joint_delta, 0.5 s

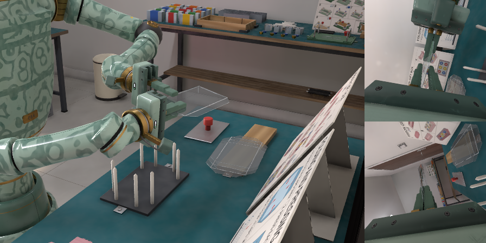R joints 48 14 -28 76 120 -59 42, 617 -1 209, 31 95 0, -9 2 -100, 0. L joints 77 32 -94 115 1 -78 27, 580 31 215, 94 -32 -8, -9 1 -100, 16. Torso joints 301. Base. Camera 983 -849 583, -36 84 -41, 92 40 2

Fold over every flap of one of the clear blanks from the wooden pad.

R500500500500501499500499 L500499499496498504500484 B500500500
